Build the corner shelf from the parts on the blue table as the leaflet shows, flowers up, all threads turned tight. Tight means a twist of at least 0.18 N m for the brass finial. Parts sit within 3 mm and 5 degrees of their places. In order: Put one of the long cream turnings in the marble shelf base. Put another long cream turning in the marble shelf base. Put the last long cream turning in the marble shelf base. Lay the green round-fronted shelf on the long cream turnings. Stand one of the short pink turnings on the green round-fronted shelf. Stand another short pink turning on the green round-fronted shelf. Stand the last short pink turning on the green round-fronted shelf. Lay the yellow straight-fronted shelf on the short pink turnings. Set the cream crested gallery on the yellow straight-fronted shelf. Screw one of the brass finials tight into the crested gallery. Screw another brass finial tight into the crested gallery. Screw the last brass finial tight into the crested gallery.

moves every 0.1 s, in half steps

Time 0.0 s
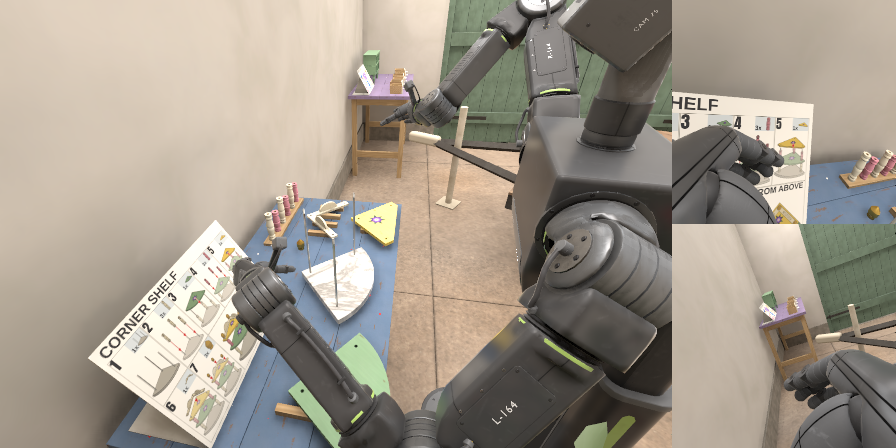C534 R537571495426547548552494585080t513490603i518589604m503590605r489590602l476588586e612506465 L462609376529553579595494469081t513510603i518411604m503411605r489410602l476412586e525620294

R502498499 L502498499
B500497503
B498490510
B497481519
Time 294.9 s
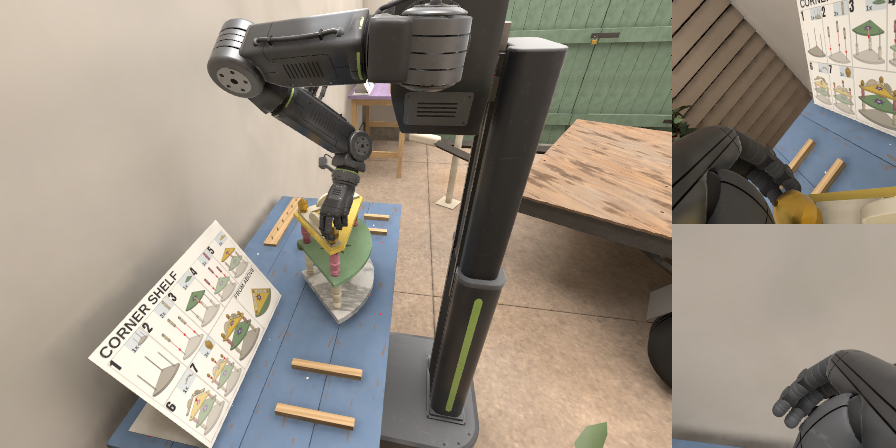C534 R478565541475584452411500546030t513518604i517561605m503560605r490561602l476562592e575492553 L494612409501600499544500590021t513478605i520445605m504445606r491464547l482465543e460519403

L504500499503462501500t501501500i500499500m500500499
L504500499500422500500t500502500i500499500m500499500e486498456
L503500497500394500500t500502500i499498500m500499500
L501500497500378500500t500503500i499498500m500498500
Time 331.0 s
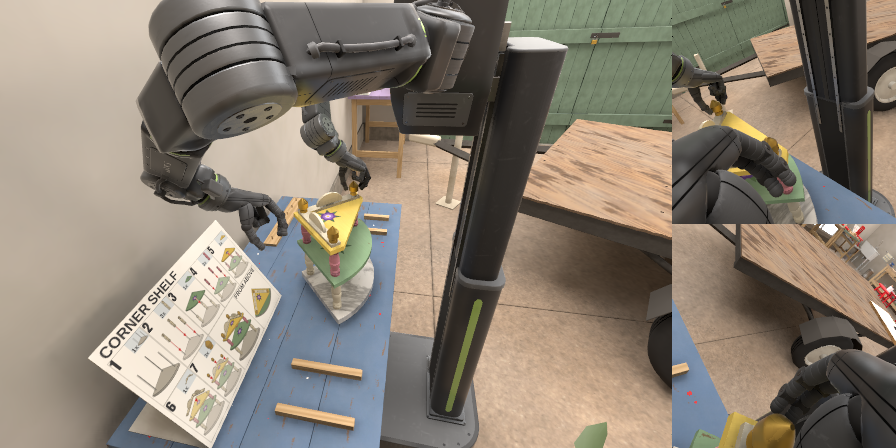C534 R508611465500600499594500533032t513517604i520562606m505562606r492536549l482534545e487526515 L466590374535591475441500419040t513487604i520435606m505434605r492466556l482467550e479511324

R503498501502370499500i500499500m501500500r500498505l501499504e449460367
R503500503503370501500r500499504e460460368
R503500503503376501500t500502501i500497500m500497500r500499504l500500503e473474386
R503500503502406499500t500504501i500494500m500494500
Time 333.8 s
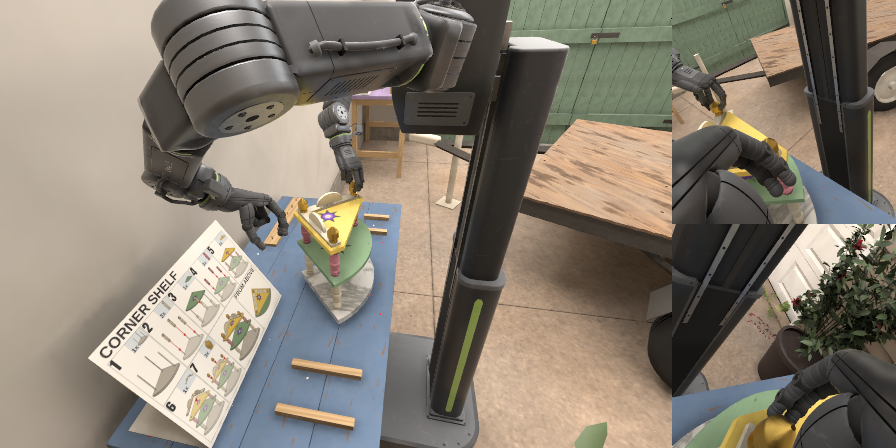C534 R508612466501600500544500410022t513522605i520556606m506557606r492535548l482535543e514529545 L467590374535591475441500419040t513487604i520435606m506434605r492466556l482467550e479511325

R502500499501406502500t500498500i500501500m500501500e429500447
R503500501500384500500t500498500i500501500m500502500
R503498501500374500500t500497500i500502500m500503500e409498414
R502498499499370498500t500497500i500503500m500504500
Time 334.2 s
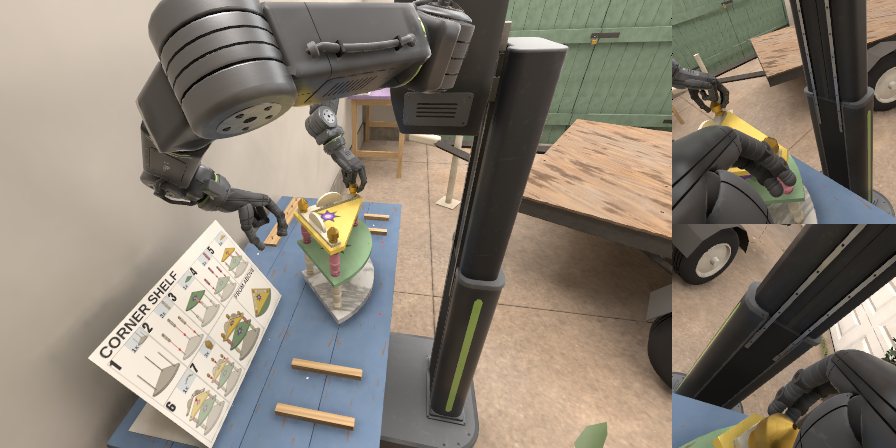C534 R508612466500600500587500450027t513520605i520558606m506560606r492534548l482534544e502530536 L466590374535591475441500419040t513487604i520435606m506434605r492466556l482467550e479511324

R504498499502370499500
R504498499502370499500i500502499m500501499r500500502l500500501e419484389
R502498499502370499500m500499499r500501504e416458371
R503498501502370499500r500500504l501499504e423444362
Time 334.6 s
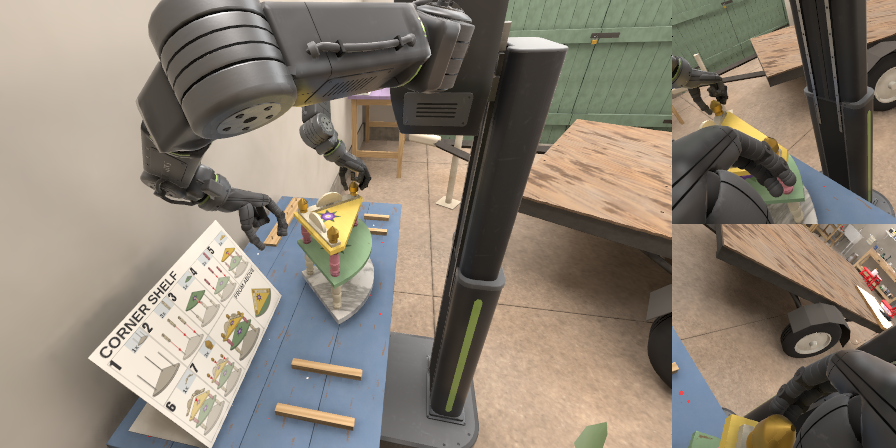C534 R508612465500600499597500523031t513518604i520561605m506562605r492534549l481534545e488527518 L466590374535591475441500419040t513487604i520435606m506434605r492466556l482467550e479511324

R501498502502370499500
R501498502502368499500r500500502e457464371
R501498504502368499500r500500502
R503498503503388501500t500505500i500496500m500495500r500500503l500500502
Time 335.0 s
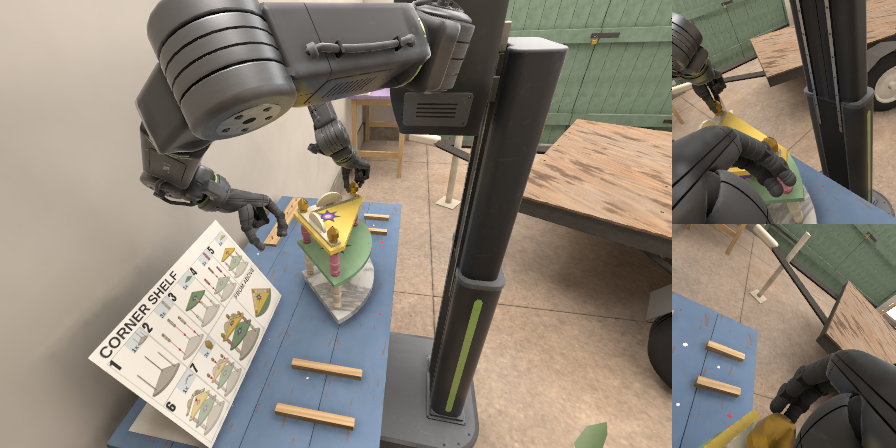C534 R508612465500600500555500584031t513517604i520561605m506561605r492534553l482533548e480521497 L466590374535591475441501419040t513487604i520435606m506434605r492466556l482467550e479511324

R503500503501422502500r500500503l500500502e491498448
R503500501500456500500t500505500i500496500m500495500
R501500504500480500500t500504500i499496500m500495500
Rt499499500i500496500m499500500
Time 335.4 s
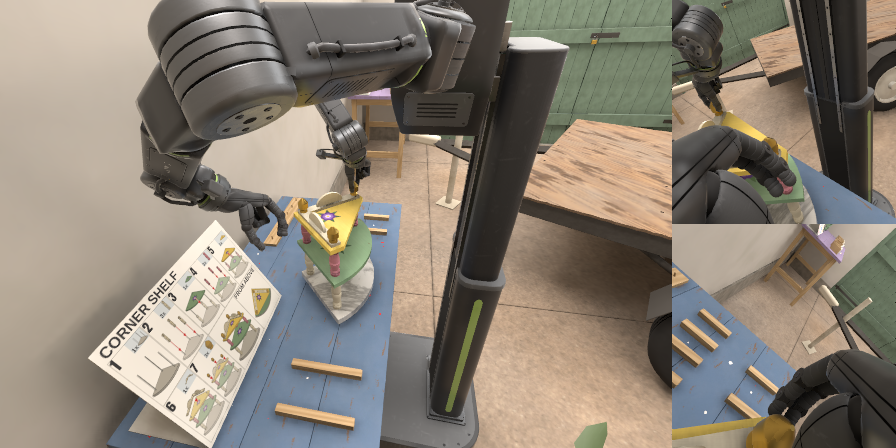C534 R508612465500600500522500597023t513521605i520557605m506557605r492534556l482533550e479520490 L466590374535591475441501419040t513487604i520435606m506434605r492466556l482467550e479511325

Ri500496501
Rt500503499i500501500m500498499
Rt500509498i499499499m500495499r500500499
R503500501500506500500t501512498i499498499m500494499r500500497l500500498
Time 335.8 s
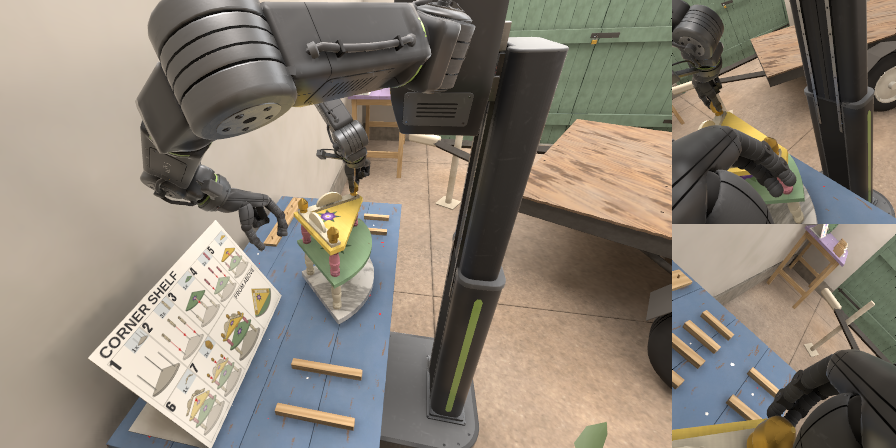C534 R508612466500600500521500598022t513521605i520556605m505556605r492534556l482533550e479520490 L466590374535591475441501419040t513487604i520435606m506434605r492466556l482467550e479511324

R503500501500546500500t501510498i499497499l501500498e502490516
R503500501500590500500m500495498e506488545
R503500501500622500500i500496499r500500498l501500498e517508587
R503500501500636500500t501510498m500494498r500500498
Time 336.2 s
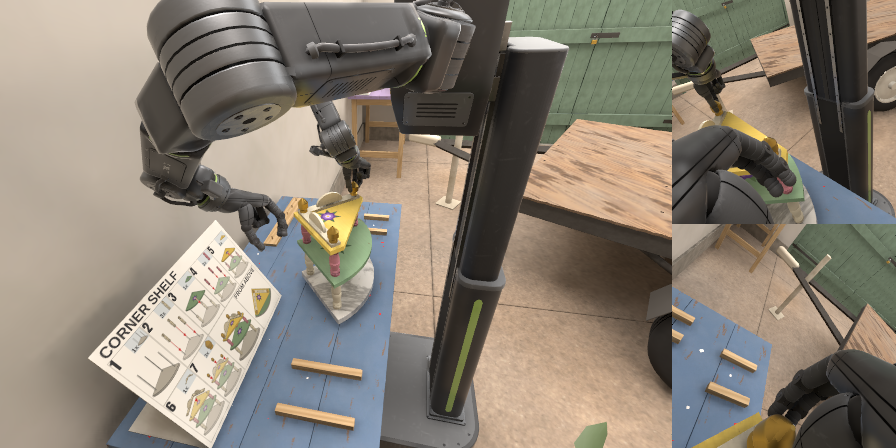C534 R508612465500600500559500581021t513522604i520556605m505556605r492534553l483533548e479520497 L466590374535591476441501419040t513487604i520435606m506434605r492466556l482467550e479511324

R503500503500640500500t501511498i499495499m500493498r500500498l500500498
R503500503500640500500t501512497r500500498l500500498
R503500501500640500500r500500498e571532636
R503500501499640503500m500493497r500500498l500500498e588538634
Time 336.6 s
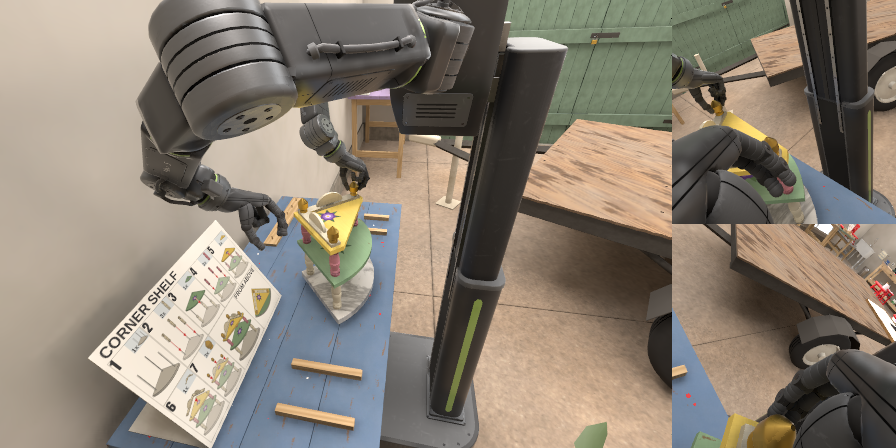C534 R508612466500600501599500512021t513522605i520555605m505556606r492534550l482533545e488524518 L466590374535591475441501419040t513487604i520435606m506434605r492466556l482467550e479511324

R503500501499640503500r500501498l500501498
R503500501498640501500
R503500501498640501500e610518602
R503500501498634501500
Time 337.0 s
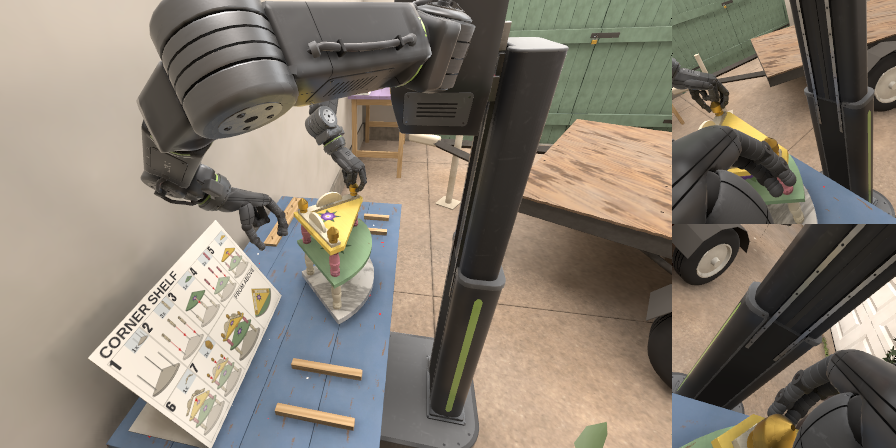C534 R508612466500600501582501442021t513523605i520556605m506556605r492535548l482534543e505528539 L466590374535591475441501419040t513487604i520435606m506434605r492466556l482467550e479511324

R503498501498600501500t502512497r499501499l500501499
R502498499498556501500t501509498i499496499m499494498l500501500
R502498499498504501500t501503500i500498500m500498500r500500499l500500501
R500500500500462500500t500499500i500501500m500501500r501499501l500499501
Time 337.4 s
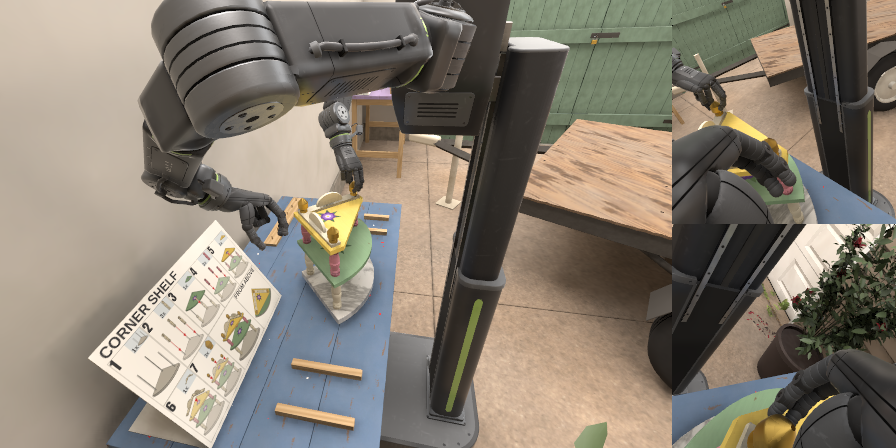C534 R508612466500600500542500409021t513522605i520556605m505557605r491535547l482535543e514529546 L467590374535591475441500419040t513487604i520435606m506434605r492466556l482467550e479511324

R500500500500422500500t500499500i500501500l500499500
R502500499500394500500t499498500i500502500m500502500
R502500499500378500500t499497500i500502500m500502500e414504423
R503498501499374498500t500496500i500503500m500503500
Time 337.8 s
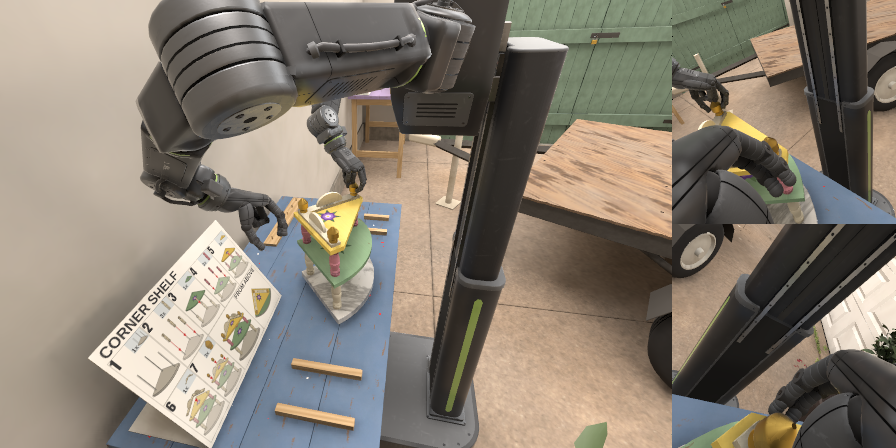C534 R508612466500600500582500443026t513520605i520559606m505559606r492534548l482534543e504530537 L466590374535591475441500419040t513487604i520435606m506434605r492466556l482467550e479511324

R502498499500372500500r500500501l501500501e413492404
R502498499502372499500l500500503
R502498499502370499500r499501504e418474383
R502498499502370499500r499500504l500499505e419452361
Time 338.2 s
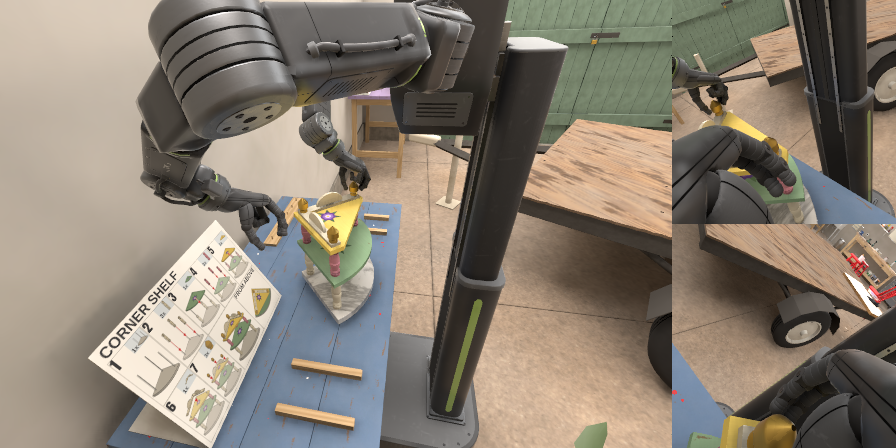C534 R508612466500600499600500505031t513517605i520561606m505561606r492534549l482533545e490529521 L466590374535591475441500419040t513487604i520435606m506434605r492466556l482467550e479511324

R501498502502370499500e431448359
R501498504503372501500
R501498502501372502500r500500502e464464375
R503498503501376502500t500504500i500496500m500496500r500500502l500500501e478484399
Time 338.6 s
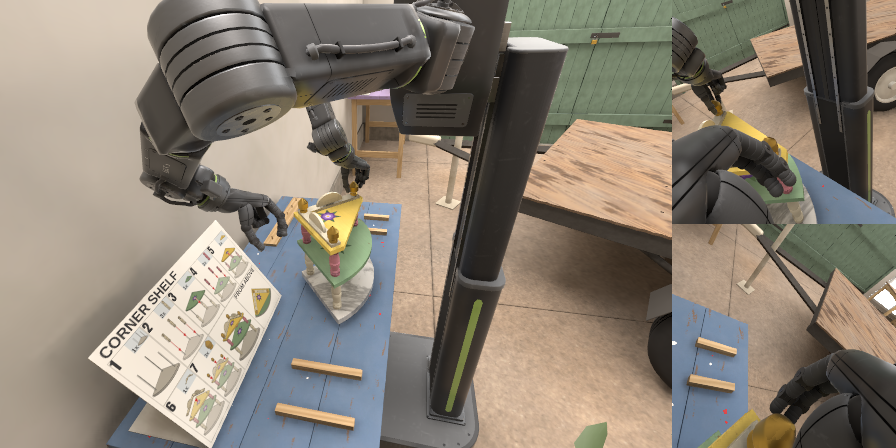C534 R508612465500600500562500578031t513517605i520561606m505561606r492534553l482532549e480521499 L466590374535591475441501419040t513487604i520435606m506434605r492466556l482467550e479511324

R503500503500404500500t500506500i500494500m500494500
R503500501502440499500i500493500
R501500502502470499500i500493500m500494500
R503500501501488502500t499503499i500497499m500498499
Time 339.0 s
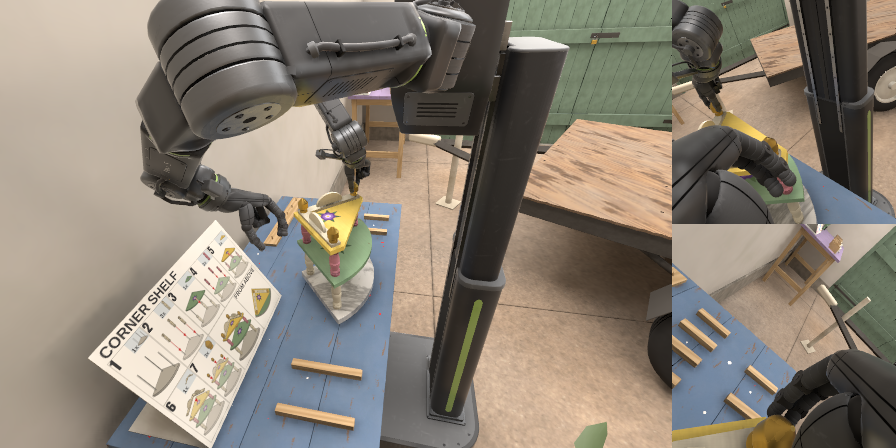C534 R508612465501600500523499597023t514521605i520556606m505556606r492534555l482532550e479520490 L466590374535591475441501419040t513487604i520435606m506434605r492466556l482467550e479511325

R503500501t499508498i499496498m500497498l501500499
Rt500513497i499495498m500495498r500500498l501500498
Rt500514496i499494498m500494498
Rr500500498l501500498
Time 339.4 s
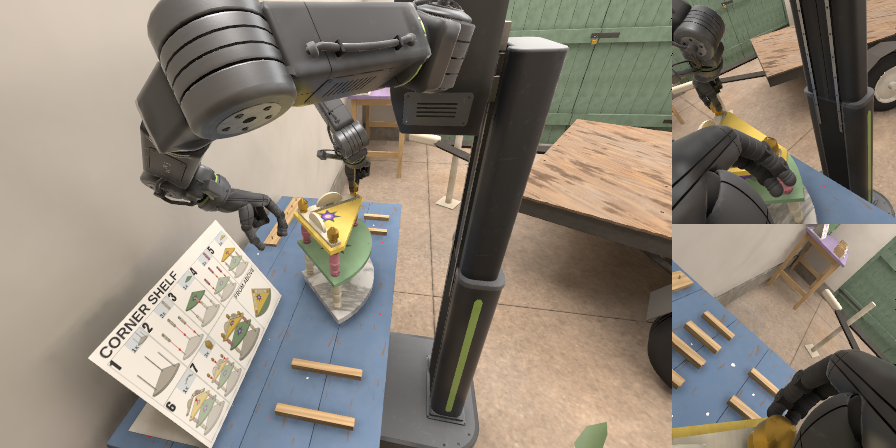C534 R508612465500600500521500598021t514522605i520555605m505556605r492534554l482532548e478520489 L466590374535591475441501419040t513487604i520435606m506434605r492466556l482467550e479511324

R503500503500524500500r500500498l501500498e501498515
R503500503500570500500t500512497r500500498e503488537
R503500503500610500500
R503498501500632500500r500500498l500500498
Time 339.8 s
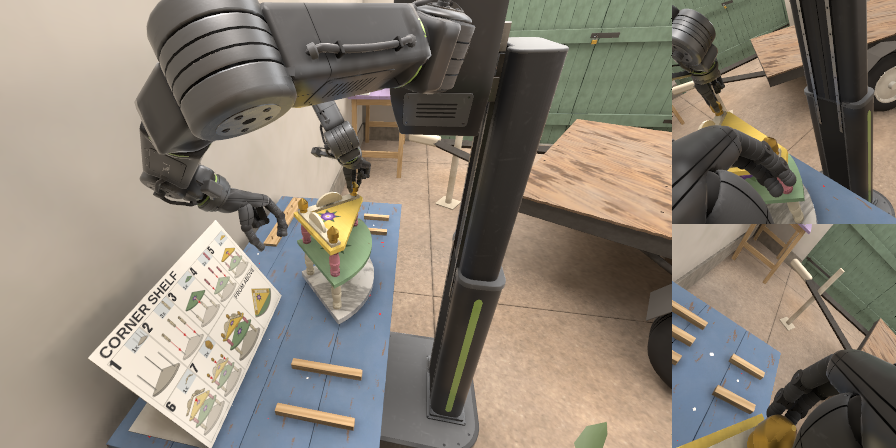C534 R508612465500600501551499586021t513522604i520555605m505556605r492534551l483532547e479520494 L466590374535591476441501419040t513487604i520435606m506434605r492466556l482467550e479511324

R503500501498638501500
R503500501498640501500
R503498501498640501500r500500498l500501498e562528633
R503498501500640500500e584544640
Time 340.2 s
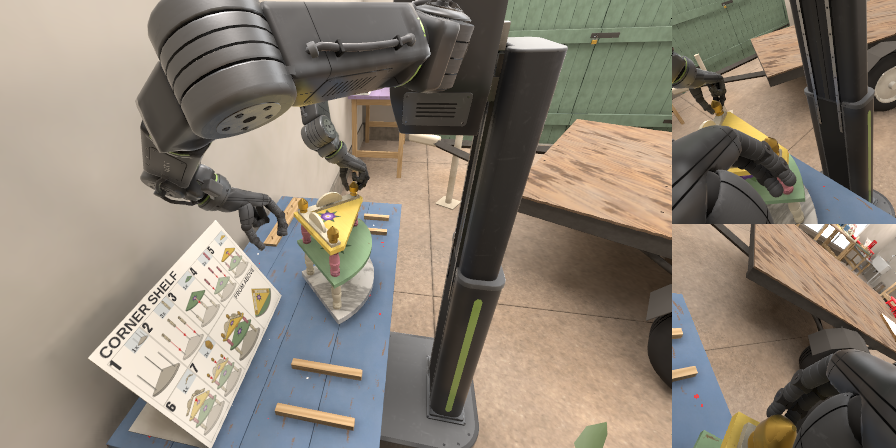C534 R508612466500600500598500521021t513522604i521555605m505556606r492534550l483533545e486523515 L466590374535591475441501419040t513487604i520435606m506434605r492466556l482467550e479511324

R503500501500640500500
R503500501500640500500
R503500501500640500500t501509498i499495499m500495498r500501499l500501499
R502500499498640501500t501510498m500494498e611512598
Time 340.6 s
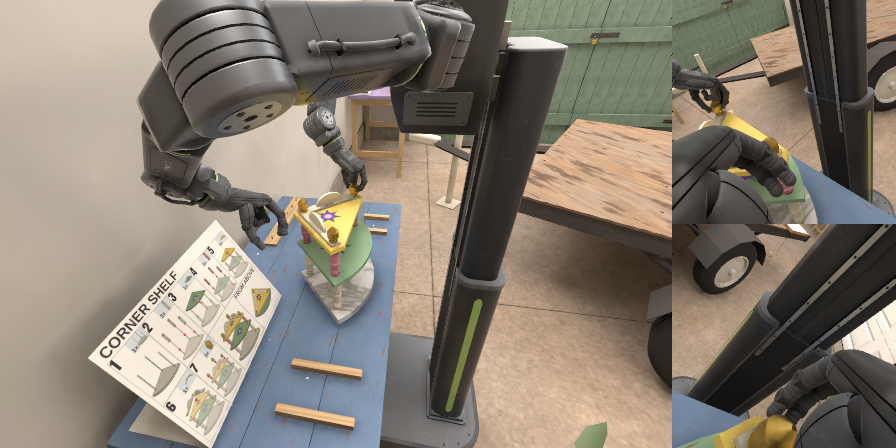C534 R508612466500600501582500442021t513522604i521555605m506556605r492534548l482534543e502528536 L467590374535591475441501419040t513487604i520435606m506434605r492466556l482467550e479511324

R502498499498618501500t502511498i499494499
R502498499498580501500t501512497i498493498m499493497r499501499l500501500
R500498500498528501500t501506499i499497499m500496499
R500500500498482501500t500500499i500501500m501500500r500499500l500499500
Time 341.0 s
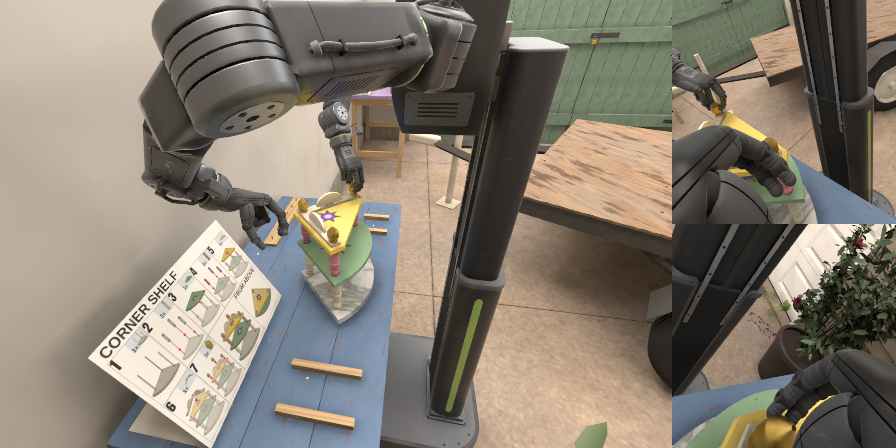C534 R508612466500600500541500409021t513522605i520555605m505557605r491535547l482535543e514529546 L467590374535591475441500419040t513487604i520435606m506434605r492466556l482467550e479511324

R500500500500440500500t500499500m500501500r501499501l500499500
R502500499500408500500t499498500i500501500m500502500
R502498499500386500500t499497500i500502500m500502500
R503498501500376500500t500497500i500502500m500503500e412500417
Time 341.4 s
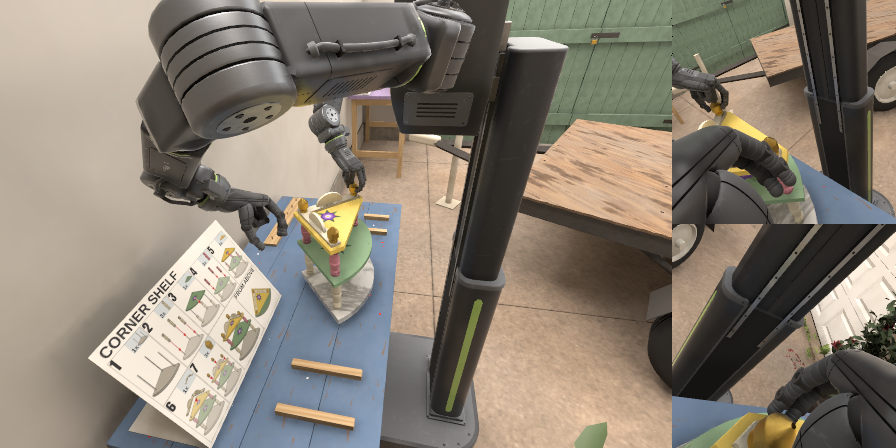C534 R508612466500600500576500436026t513520605i521558606m506559606r492534548l482534543e506530539 L466590374535591475441501419040t513487604i520435606m506434605r492466556l482467550e479511324

R503498501500372500500t500497500i500503500m500503500
R502498499502370499500i500503500r500500502l500500502
R502498499502370499500m500501500r499500503l500499502e419482389
R502498499502372499500i499501500l501499505e417460368
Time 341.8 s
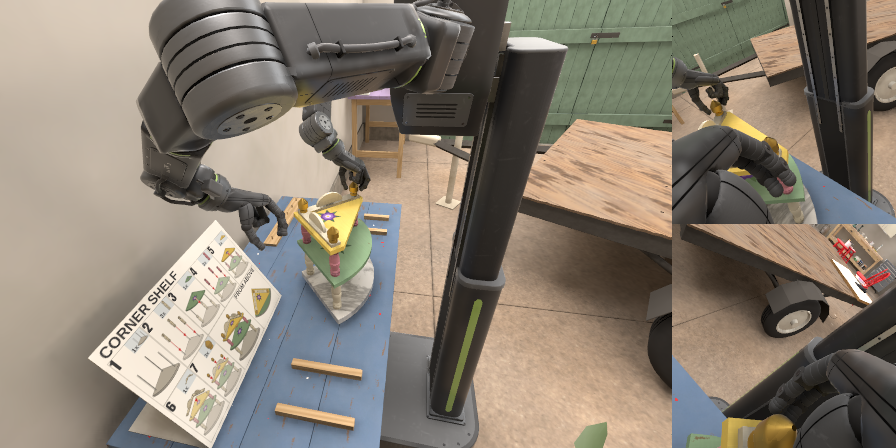C534 R508612466500600499600500506031t513518605i521561606m506562606r492534550l482534544e492529523 L466590374535591475441500419040t513487604i520435606m506434605r492466556l482467550e479511324

R503498501502372499500r499499505e425446359
R503498501502372499500
R501498502503370501500r500500504e458468375
R501498504501370502500l500500502
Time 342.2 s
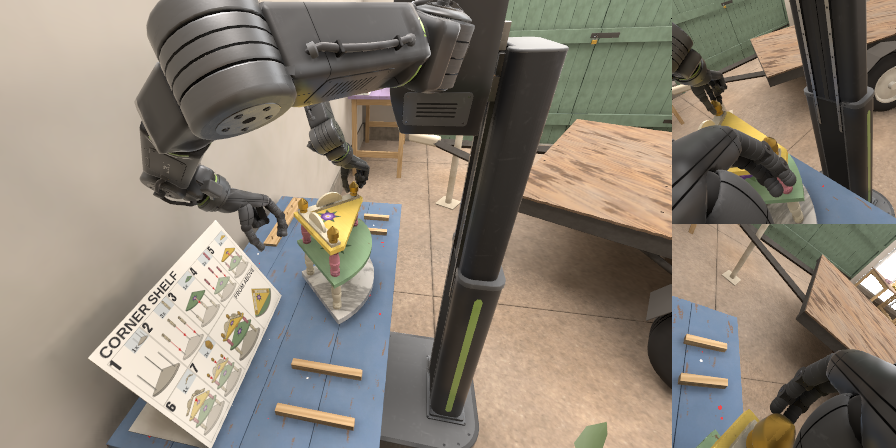C534 R508612465500600500569500572032t513517605i520562606m506562606r491533554l482533548e481522502 L466590374535591475441501419040t513487604i520435606m506434605r492466556l482467550e479511324

R503500503501390502500t500505500i500494500m500494500e483492419
R503500503500422500500
R503500501502456499500t500505500i500493500m500494500
Ri500493500m500496500
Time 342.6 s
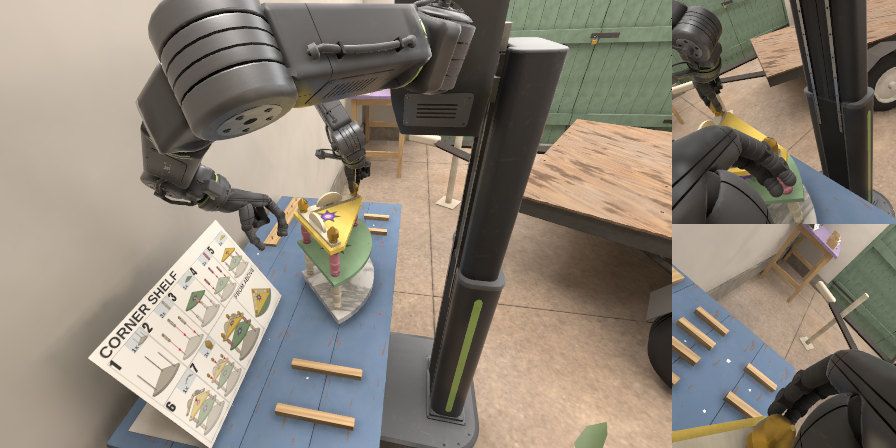C534 R508612465500600500524500597023t513521605i520556606m506557606r491534556l482533550e479521491 L466590374535591475441501419040t513487604i520435606m506434605r492466556l482467550e479511324

Ri500497499m500497499
Rt500508498i499496498m499496498r500500498l500500499
Rt500513497i499495498m499494497l500500498
Rt500513496r500500497l501500498
